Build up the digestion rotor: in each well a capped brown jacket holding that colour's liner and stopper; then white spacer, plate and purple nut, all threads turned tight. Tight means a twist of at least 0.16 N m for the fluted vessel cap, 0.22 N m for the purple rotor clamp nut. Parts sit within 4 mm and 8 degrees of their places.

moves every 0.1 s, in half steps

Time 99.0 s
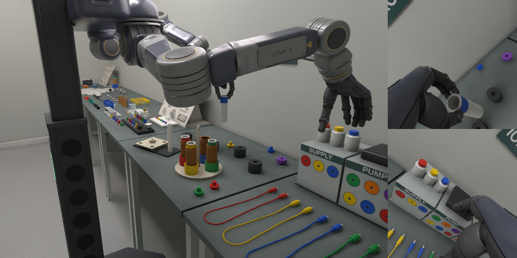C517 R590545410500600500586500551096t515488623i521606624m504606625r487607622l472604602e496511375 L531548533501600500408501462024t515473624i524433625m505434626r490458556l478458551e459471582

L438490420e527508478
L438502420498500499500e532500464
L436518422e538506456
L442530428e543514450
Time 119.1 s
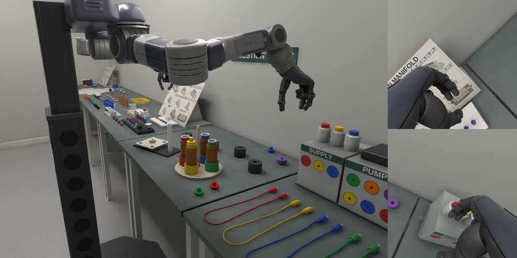C517 R581545464500600500596500528060t515508624i524582626m506585625r490540566l479539560e498506404 L459553637500600500407500464023t515472624i524434625m506434625r490460566l478461560e357495616

R509532597500522500500t500511500i500488500m500488500e562504557
R508546592500520500500t500510500i500489500m500488500e559512562
R507560583501518498500t500509500i500494500m500495500e548522559
R508570576501516498500t500503500i500497500m500495500e541528559
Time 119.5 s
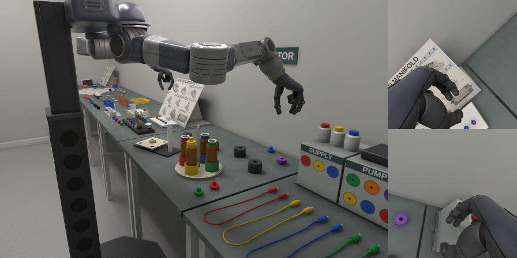C517 R583555485500600500599500514033t515522625i524569626m506572625r490540566l479539560e510509417 L459553637500600500407500464023t515472624i524434625m506434625r490460566l478461560e357495616

R507574573500516500500t500503500m500496500
R506574572500516500500t500502499i500498499m500498499
R506572575501516498500t501511497i499494498m500495498r500501498l500500498
R506570578501516498500t500502500i500499500m500499500r500501500l500500499e530528583
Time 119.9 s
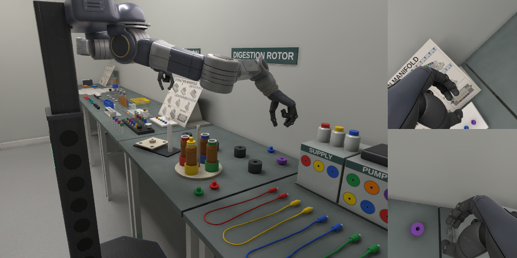C517 R585569499500600500600500503027t515525624i524567625m506568625r490540566l478539560e517516432 L459553637500600500407500464023t515472624i524434625m506434625r490460566l478461560e357495616

R507566580500516500500t500506499i500497500m500496500r500500499l501500499
R508564579500516500500t501511498i499495499m500494499r500500497l501500497
R507564580501518498500t500497501i500503500m500502500r500500501l500500501
R508564582500518497500t499493502m500504501
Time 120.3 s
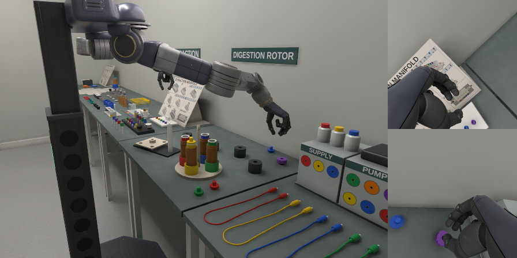C517 R587586519499600500599501489013t516535622i523562624m506563624r490540564l479539558e522522453 L459553637500600500407500464023t515472624i524434625m506434625r490460566l478461560e357495616

R508564582500516497500r500500502l500500502
R508560579501516498500
R506550565500514500500
R504536548500510500500
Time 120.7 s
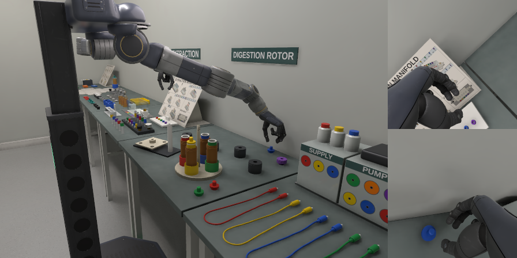C517 R589599536500600499597500477026t515526625i524568625m506568625r490540566l479539560e519526479 L459553637500600500407500464023t515472624i524434625m506434625r490460566l478461560e357495616

R502518524501506498500
R501504506
hold
hold
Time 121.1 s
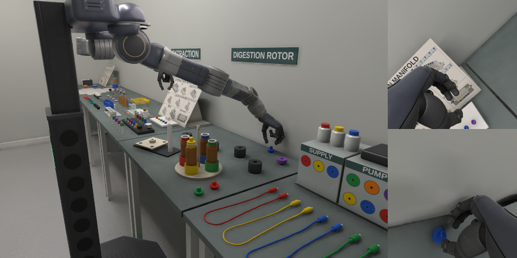C517 R589602540500600500597500474026t515526625i524568625m506568625r490540566l479539560e517527486 L459553637500600500407500464023t515472624i524434625m506434625r490460566l478461560e357495616

hold
hold
R498498496
R499498494
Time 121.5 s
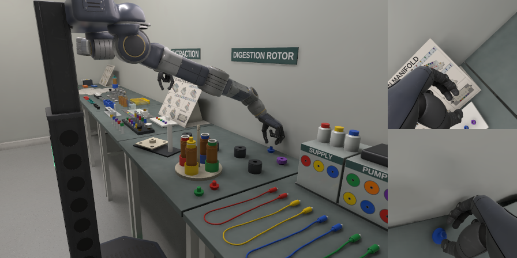C517 R589602540500600500597500475026t515526625i524568625m506568625r490540566l479539560e517527486 L459553637500600500407500464023t515472624i524434625m506434625r490460566l478461560e357495616

hold
hold
hold
R497512498
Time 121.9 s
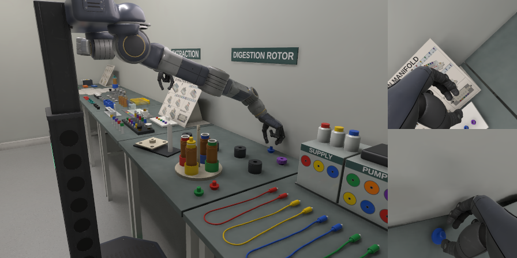C517 R589602539500600500597500475026t515526625i524568625m506568625r490540566l479539560e517527486 L459553637500600500407500464023t515472624i524434625m506434625r490460566l478461560e357495616

R496524499t500506500i500497500m500496500
R496528499i500496500m500495500
R496524499t500506500m500495500
R497514498t500505500i500496500m500495500
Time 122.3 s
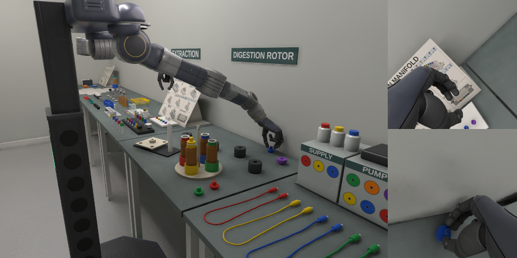C517 R589607539500600500597500475018t515531625i524565625m506564625r490540566l479539560e515529489 L459553637500600500407500464023t515472624i524434625m506434625r490460566l478461560e357495616

Rt500505500i500496500m500495500
Rt500505500i500496500m500495500
Rt500505500i500496500m500495500
Rt500501500i500496501m500497500
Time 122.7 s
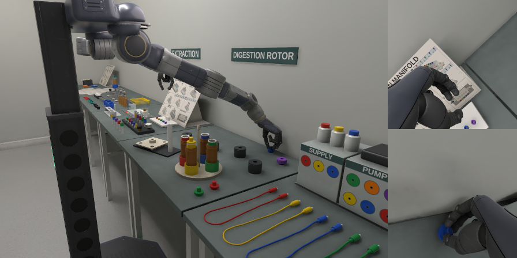C517 R589608540500600500597500475008t515536625i524560625m506558626r490540566l479539560e514529489 L459553637500600500407500464023t515472624i524434625m506434625r490460566l478461560e357495616

Rt500503499i500499500m500499499
R498494496t501508497i499498499m500497498r500500499l500500499
R495472496t501513496i499497498m500495498r500500497l501500497
R492444494t501513496i499495498m500494498e525476461
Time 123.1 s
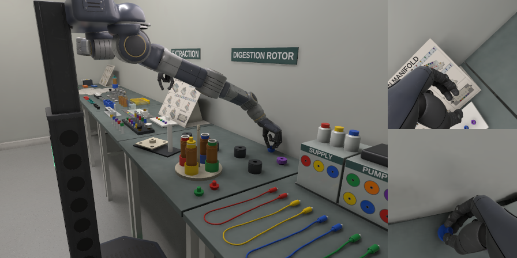C517 R588606540500600500597500474006t515538624i524560626m506557626r490540565l479539558e515529487 L459553637500600500407500464023t515472624i524434625m506434625r490460566l478461560e357495616

R480418490i499494498m500494497r500500497l501501497e531466439
R464406481m500493497r500500497e532468429
R448408476500498500500l500500498e524472423
R436416472500496500500r500500497l500500498e516478426
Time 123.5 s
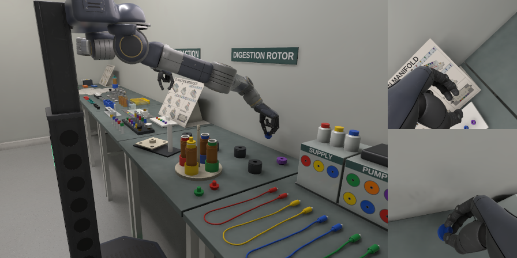C517 R582587537501600500597499475005t516538624i524560625m507557626r490540561l479540555e522522472 L459553637500600500407500464023t515472624i524434625m506434625r490460566l478461560e357495616

R424426468500496503500e509482432
R419434464500496503500t500511496m499494497r500501497l500501498e505484436
R413446462499496502500e501490443
R409452461499496502500e497494448
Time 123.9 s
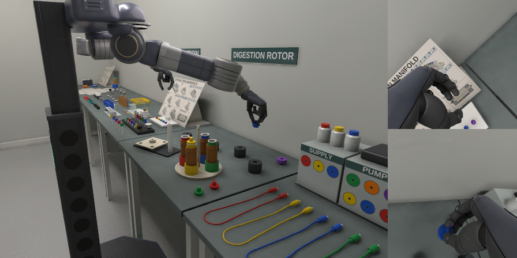C517 R564573529501600500598499478005t516538624i524560625m506557625r490541558l479541553e523519457 L459553637500600500407500464023t515472624i524434625m506434625r490460566l478461560e357495616

R405458460499494502500r499501498l500501498e495496454
R403464459e494498458
R403470459499496502500e493500462
R400478460499494502500r500502499e491504468
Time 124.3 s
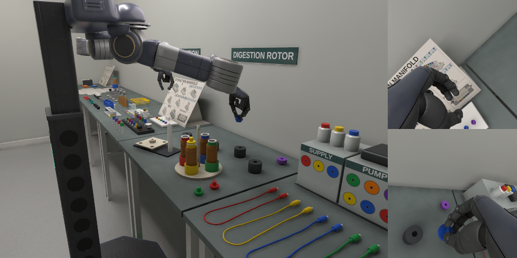C517 R544565520501600500598499481005t515538624i524560625m506557625r490542556l478542551e522518447 L459553637500600500407500464023t515472624i524434625m506434625r490460566l478461560e357495616

R399488458e492508471
R399500458500496503500e498486479
R402516461500494503500e507458490
R406528462e513452502
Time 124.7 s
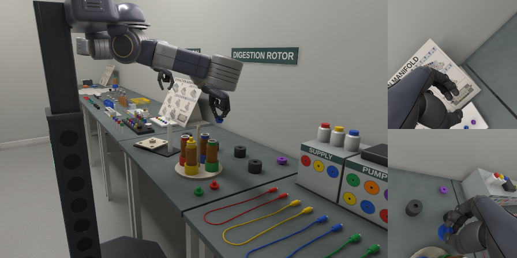C517 R525564513501600500599499485005t515538624i524560625m506557625r490543555l478542551e522515442 L459553637500600500407500464023t515472624i524434625m506434625r490460566l478461560e357495616

R426534469499498502500e513464512
R448532479499498502500e510478517
R473518489e507488510
R491506496
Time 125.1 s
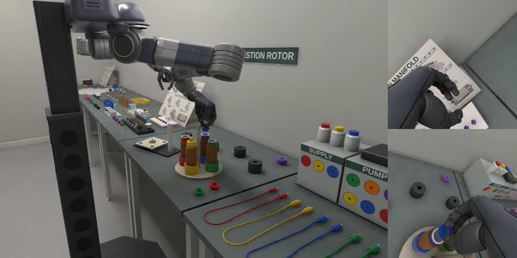C517 R511571507500600500599500487005t515538624i524560625m506557625r490543555l478542551e524509445 L459553637500600500407500464023t515472624i524434625m506434625r490460566l478461560e357495616

hold
hold
hold
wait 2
R501502498
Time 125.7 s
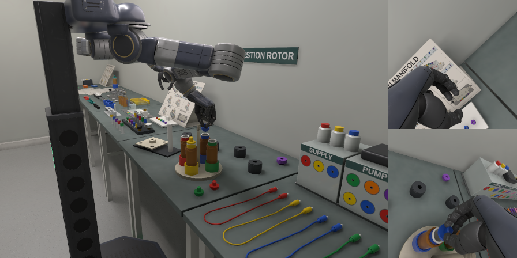C517 R511571507500600500599500487005t515538624i524560625m506557625r490543555l478542551e524509445 L459553637500600500407500464023t515472624i524434625m506434625r490460566l478461560e357495616

hold
hold
hold
R497504498
R496508499
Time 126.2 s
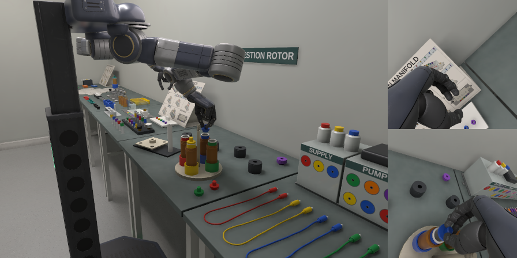C517 R511572507500600500599500487005t515538624i524560625m506557625r490543555l478542551e523510445 L459553637500600500407500464023t515472624i524434625m506434625r490460566l478461560e357495616

R496512499500498500500
R497514498
R498518499
R498520499t499510497i499493498
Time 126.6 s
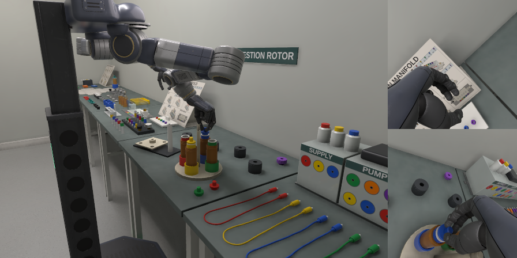C517 R510575507500600500599500488005t515538624i524560625m506557625r490543555l478542551e523511445 L459553637500600500407500464023t515472624i524434625m506434625r490460566l478461560e357495616

R498520499
R498522496
R498526496
R498530496t502512496i499496498e499508504
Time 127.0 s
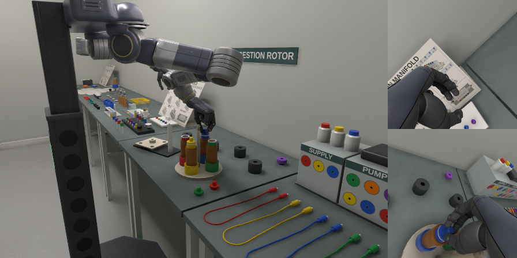C517 R510577507501600500599499488004t515538624i524559625m506557625r490543555l478542551e523513445 L458553637501600500407501464023t515472624i524434625m506434625r490460566l478461560e357495616

R500532497e500506510
hold
hold
R502516497
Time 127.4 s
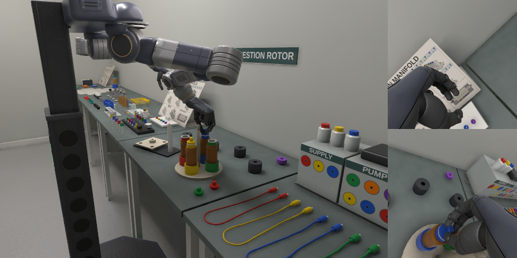C517 R510578507501600501599499488004t515539624i524560625m506557625r490543555l478542551e523512445 L458553637501600500407501464023t515472624i524434625m506434625r490460566l478461560e357495616

R502504497t501508498i499496499m500496499
R502498497t500503500i500499500m500499500
R500496497t500499500i500501500m500501500
R497496498t500498500i500502500m500502500
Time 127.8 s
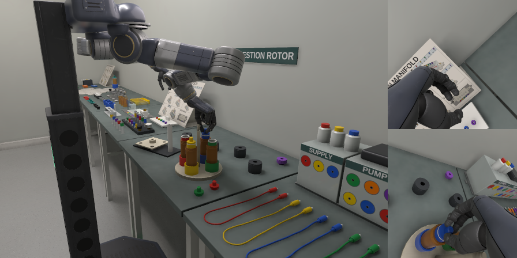C517 R510577507500600500599500488007t515537624i524561625m506558625r490543555l478542551e523512445 L459553637500600500407500464023t515472624i524434625m506434625r490460566l478461560e357495616

Rt500497499i500503499m500504499
Rt500496500i500504500m500505500
Rt500492500i500506500m500507500r500498504l500498504
Ri500503500l500499503
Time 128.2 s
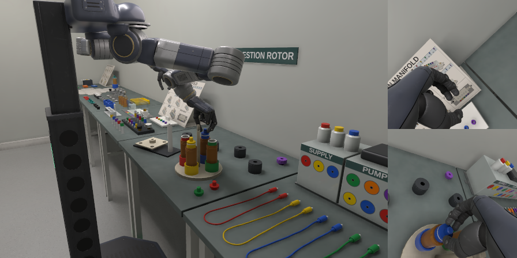C517 R510577507500600500599500488019t515531624i524567625m506565625r490542558l478540553e523512445 L459553637500600500407500464023t515472624i524434625m506434625r490460566l478461560e357495616

Rt500495500i500500501r500498507l501498506
R500496497r500500504l501500503
R500472497m501500500r500500502l500500503
R503450500t500499500r500500502l500500502e508458503
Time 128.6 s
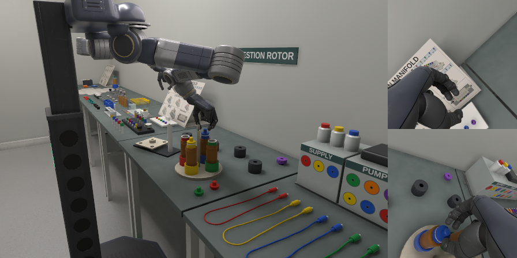C517 R510573507500600500599500488023t515528624i524566626m506566625r490541563l478540557e523511445 L459553637500600500407500464023t515472624i524434625m506434625r490460566l478461560e357495616

R518450509500496500500e510436503
R540464520500492500500t500496500i500504499m500504500r500500502e504444498
R560502530500490500500t500488500i500512499m500512500r500500502l501500501e500474493
R571538536501488498500t500483500i500518500m500517500e500502497
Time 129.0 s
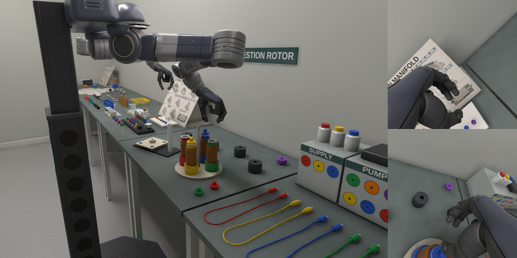C517 R520569512500600499600500494039t515520624i524574625m507574625r490541565l479540559e525500445 L459553637500600500407500464023t515472624i524434625m506434625r490460566l478461560e357495616

R575558537501486498500r500499501e500514503
R575564537500486500500e501524506
R573566536500486500500e502524511
R571570536501486498500e502528521
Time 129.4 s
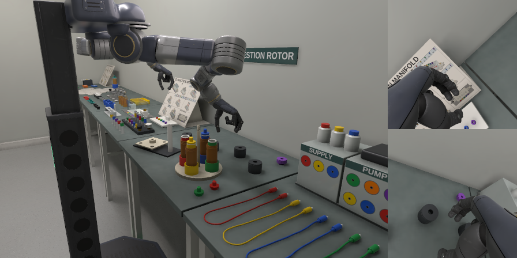C517 R537583521500600499600500504059t515510624i524584626m507584625r490540566l479540559e525505447 L459553637500600500407500464023t515472624i524434625m506434625r490460566l478461560e357495616

R571570536501486498500e501534526
R566570535503486500500e499536527
R552562524501490498500e499530527
R534548515501494498500e499524522
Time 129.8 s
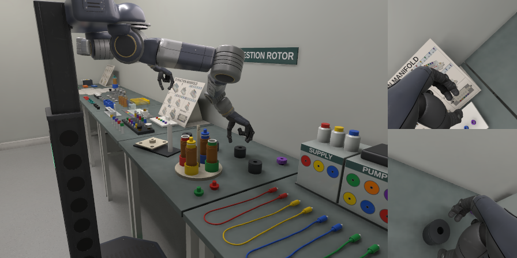C517 R550597528500600500599500512059t515510624i524584626m507584625r490540566l479540559e525511453 L459553637500600500407500464023t515472624i524434625m506434625r490460566l478461560e357495616

R515526506501496498500
hold
R498500499
hold
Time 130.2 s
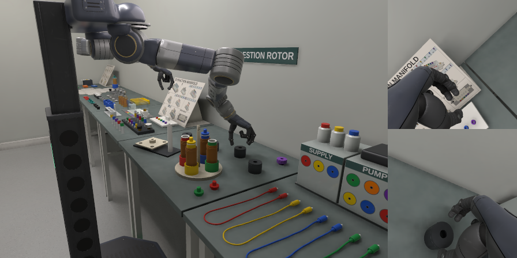C517 R551599529501600500599499514059t515510624i524584626m507584625r490540566l479540559e525513454 L459553637500600500407500464023t515472624i524434625m506434625r490460566l478461560e357495616

R500502497
R498516499
R498532499502502501500t500505500i500496500m500496500
R498538499t500512500i500488500m500488500
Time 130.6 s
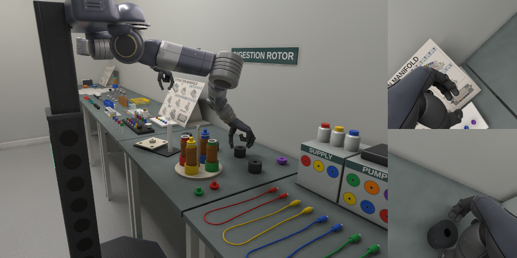C517 R551603529500600500599500513058t515511624i524584626m507583625r490540566l479540559e524515455 L459553637500600500407500464023t515472624i524434625m506434625r490460566l478461560e357495616

R498534499
R498520499t501507500i499498500m500498500
Rt502518497i499496499m499496498r500500498l500500498
Rt503528494i498491498m499491497r500500497
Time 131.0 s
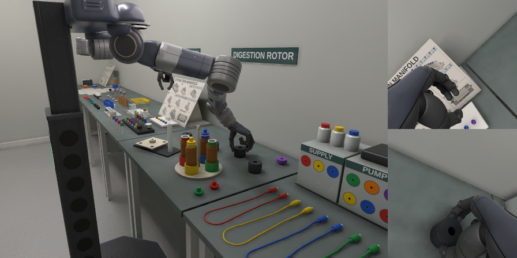C517 R551607529500600501599500513045t515517624i524578625m506577625r490540565l479540558e523518455 L459553637500600500407500464023t515472624i524434625m506434625r490460566l478461560e357495616

Rt503528493i498488498m500489497r500500497l501500497
R500504497t502529492i498485497m500486496r500500497
Rt502528493r500500497l501500498
R500500497r500500497l500500498e502494504
R500478497m500486497r500500497l500500498e506480499
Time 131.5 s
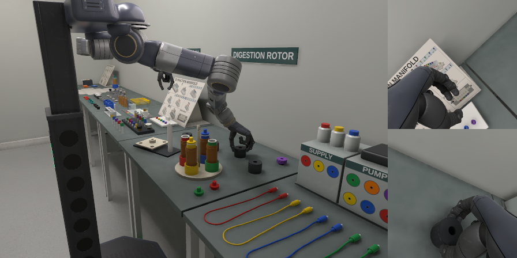C517 R551607529500600501599500513044t515518624i524577625m506577624r490540561l479540555e523518456 L459553637500600500407500464023t515472624i524434625m506434625r490460566l478461560e357495616

R498450496e507468490
R500420497r500501498l500501498e509452484
R498400499e509440484
R497394498e506440485
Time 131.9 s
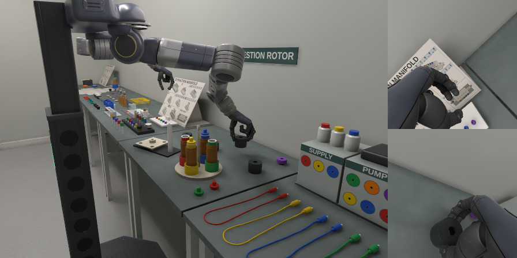C517 R551592529500600501599500513044t515518624i524577625m506577625r490540558l479541553e525508453 L459553637500600500407500464023t515472624i524434625m506434625r490460566l478461560e357495616

R498398499r499501499l500501499e504442485
R500418497e501454488
R500442497e500464493
R498470499t502529492r500501499l500501499e500486497
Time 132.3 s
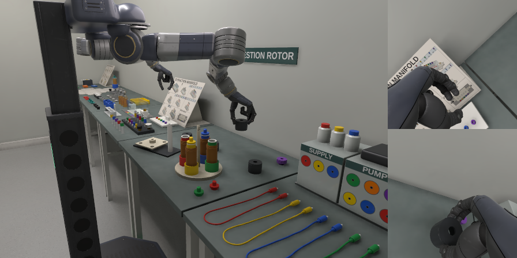C517 R551575529500600501599500513044t515518624i524577625m506577625r490541557l478541552e526498450 L459553637500600500407500464023t515472624i524434625m506434625r490460566l478461560e357495616

Re502494501
hold
Rr500502499
hold
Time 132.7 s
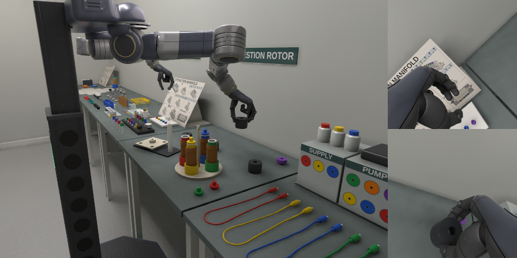C517 R551573529500600500599500513044t514518624i524577625m506577625r490542556l478542551e526497450 L459553637500600500407500464023t515472624i524434625m506434625r490460566l478461560e357495616

B495496500
B485489500
R498496493 B474481500
B466474501
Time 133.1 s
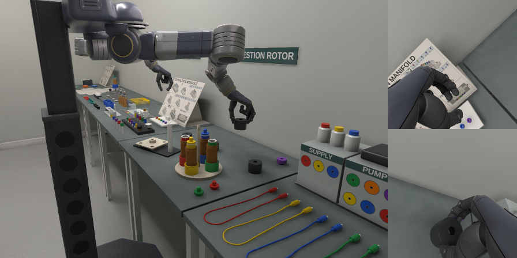C517 R549573526500600500599500513044t514518624i524577625m506577625r490543556l478542551e523497443 L458554634500600499407500464023t515472624i524434625m506434625r490460566l478461560e354495609

B459468501
B453464501
B450463500
B450462500
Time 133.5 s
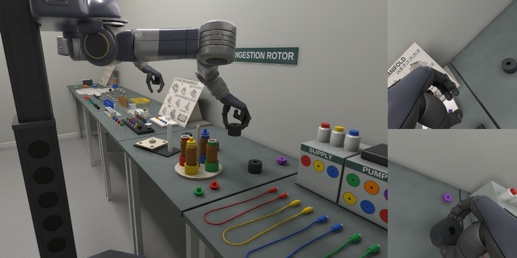C517 R539572499500600501599500513044t514518624i524577625m506577625r490543556l478542551e513497420 L446553607500600500407500464023t515472624i524434625m506434625r490460566l478461560e344495586

B452464500
B456467501
B462471501
B470477500
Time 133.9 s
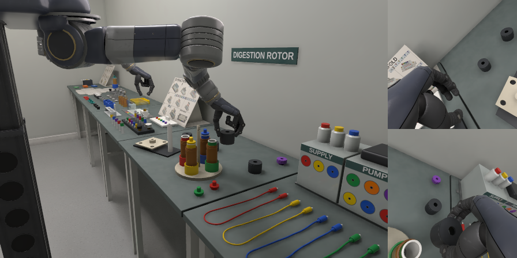C517 R529572477500600501599500513044t514518624i524577625m506577625r490543556l478542551e504497398 L436552584500600500407501464023t515472624i524434625m506434625r490460566l478461560e335495564

B479484500
B489492500
Rt501528492
hold
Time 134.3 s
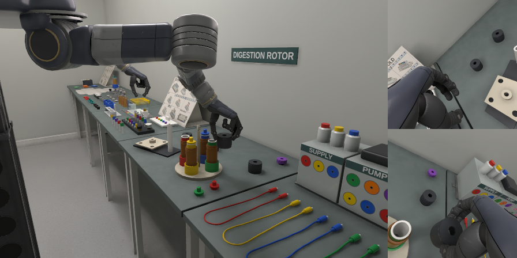C517 R526572469500600501599500513044t514518624i524577625m506577625r490543556l478542551e501497391 L434552577500600500407501464023t515472624i524434625m506434625r490460566l478461560e332495557

hold
hold
hold
hold
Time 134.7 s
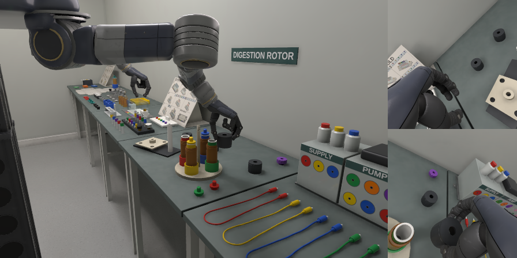C517 R526573471500600500599500513044t513518624i524577625m506577625r490543556l478542551e501497391 L434553579500600500407500464023t515472624i524434625m506434625r490460566l478461560e332495557

hold
hold
hold
R496496499
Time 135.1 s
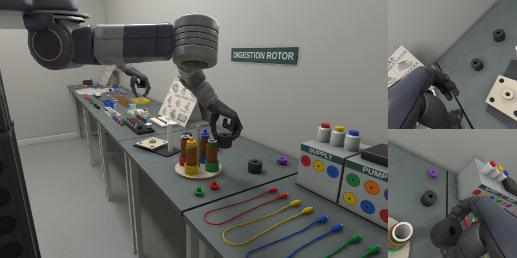C517 R526573471500600501599500513044t513518624i524577625m506577625r490543556l478542551e501497391 L434553578500600500407500464023t515472624i524434625m506434625r490460566l478461560e332495557

R483480502500492500500
R470464507500484500500
R452452514500478500500
R439446521500472500500e498466496
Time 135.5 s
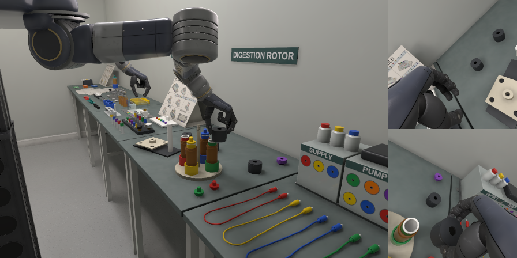C517 R520566473500600500597500523044t513518624i524577625m506577625r490543556l478542551e501493390 L434553578500600500407500464023t515472624i524434625m506434625r490460566l478461560e332495557

R432456524500468500500e498468499
R432474524500466500500e499482504
R430496522500466500500t503528493e501496508
R433512522500468500500e504506511
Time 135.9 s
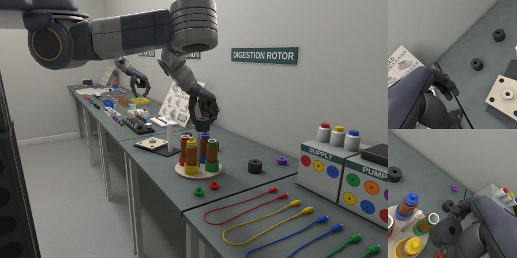C517 R505560478500600500588499547044t513518624i524577625m506577625r490543556l478542551e501489391 L434553578500600500407500464023t515472624i524434625m506434625r490460566l478461560e332495557

R448522516500474500500e504516511
R464526511502482501500e503520510
R482518504e501510508
R493506500e502502501
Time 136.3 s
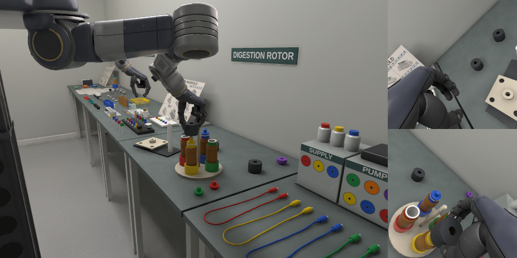C517 R497565481500600501581500559044t513518624i524577625m506577625r490543556l478542551e501492393 L434553578500600500407500464023t515472624i524434625m506434625r490460566l478461560e332495557

R498498499500500500500
R500498497
R500500497
R500506497
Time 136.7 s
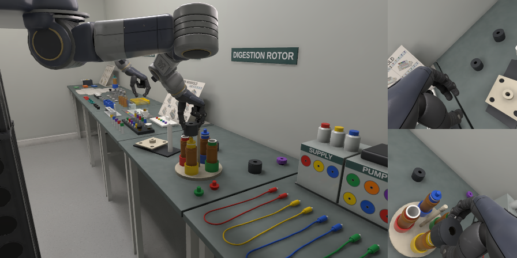C517 R497565481500600500581500559044t513518624i524577625m506577625r490543556l478542551e501492393 L434553578500600500407500464023t515472624i524434625m506434625r490460566l478461560e332495557

R499516494
R499524494
R500530497
R500534497
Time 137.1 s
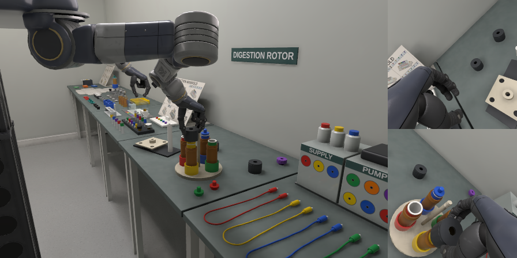C517 R497571481500600500581500559044t513518624i524577625m506577625r490543556l478542551e501495394 L434553578500600500407500464023t515472624i524434625m506434625r490460566l478461560e332495557

R498534499t504529493
R498530499e501520506
R498528499e501516506
R500524497e500512507
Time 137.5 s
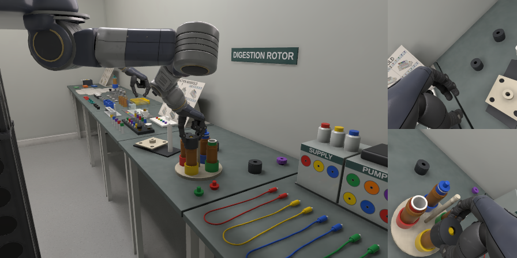C517 R497578481500600500581500559044t514518624i524577625m506577625r490543556l478542551e501500395 L434553578500600500407500464023t515472624i524434625m506434625r490460566l478461560e332495557

R500516497
R498510496
hold
R500508497
